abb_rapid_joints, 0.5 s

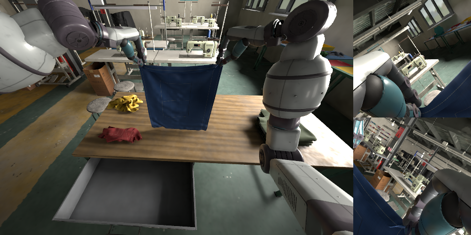R joints 66 23 0 118 55 -94 -2, 713 -189 1288, 37 28 -89, 71 53 46, 0, tips 20 49 153, 30 60 154, 8 60 154. L joints 106 61 -68 122 57 -54 44, 721 154 1287, 43 -20 -88, -79 39 -47, 0, tips 21 -46 154, 31 -63 155, 8 -59 153. Torso joints 501. Base. Head 0 45. Camera 183 0 1471, 71 0 -71, 0 -100 0
T_ROB_R: MoveAbsJ [66.1,23.1,-0.4,117.7,54.9,-94.2,-2.0], vmax, fine, tool0;
T_ROB_R: g_MoveTo 0.0;
T_ROB_R: Set_thumb [20.0,48.7,153.2];
T_ROB_R: Set_index [30.2,59.6,154.0];
T_ROB_R: Set_middle [7.6,59.8,153.9];
T_ROB_L: MoveAbsJ [105.8,61.3,-68.5,122.0,56.6,-54.1,43.7], vmax, fine, tool0;
T_ROB_L: g_MoveTo 0.0;
T_ROB_L: Set_thumb [21.1,-46.2,153.9];
T_ROB_L: Set_index [31.3,-63.1,155.1];
T_ROB_L: Set_middle [7.6,-58.8,153.2];
Set_torso [500.6];
Set_base [0.0,0.0,0.0];
Set_head [0.0,45.0];

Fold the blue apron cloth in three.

T_ROB_R: MoveAbsJ [65.0,22.1,-1.7,112.2,53.0,-90.2,-6.7], vmax, fine, tool0;
T_ROB_R: Set_thumb [26.3,86.0,135.4];
T_ROB_R: Set_index [27.8,36.1,142.3];
T_ROB_R: Set_middle [6.6,47.9,147.1];
T_ROB_L: MoveAbsJ [104.0,58.5,-70.7,116.5,54.7,-50.9,41.5], vmax, fine, tool0;
T_ROB_L: Set_thumb [26.5,-86.0,135.7];
T_ROB_L: Set_index [28.4,-36.7,142.2];
T_ROB_L: Set_middle [6.6,-50.3,148.3];
